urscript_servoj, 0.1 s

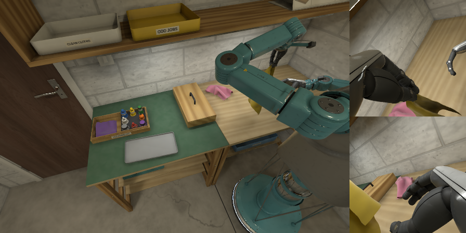R joints 22 49 -41 99 122 -27 0, 450 -124 954, -14 93 -33, 99 15 -1, 44, tips 15 17 124, 21 76 125, 4 77 126. L joints 98 30 -75 115 71 -80 56, 442 22 1164, -3 -5 -100, -86 52 0, 0, tips 13 -45 125, 22 -50 125, 3 -51 127. Torso joints 363. Base. Camera -122 677 1609, 65 -14 -75, -27 -96 -6
servoj([0.3921, 0.8582, -0.7228, 1.7197, 2.1262, -0.4703, -0.0081]) # right
rq_move(138) # right
set_thumb([0.015, 0.017, 0.124]) # right
set_index([0.021, 0.076, 0.125]) # right
set_middle([0.004, 0.077, 0.126]) # right
servoj([1.7117, 0.5199, -1.3026, 2.0131, 1.2460, -1.3982, 0.9770]) # left
rq_move(255) # left
set_thumb([0.013, -0.045, 0.125]) # left
set_index([0.022, -0.050, 0.125]) # left
set_middle([0.003, -0.051, 0.127]) # left
set_torso([0.363])
set_base([0.000, 0.000, 0.0000])

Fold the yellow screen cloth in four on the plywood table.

servoj([0.3970, 0.8943, -0.7868, 1.7906, 2.0582, -0.3336, 0.0843]) # right
rq_move(136) # right
servoj([1.7289, 0.4949, -1.3222, 2.0217, 1.1859, -1.4804, 1.1562]) # left
set_thumb([0.018, -0.070, 0.114]) # left
set_index([0.019, -0.032, 0.117]) # left
set_middle([0.005, -0.040, 0.120]) # left
set_base([0.000, 0.000, 0.0001])
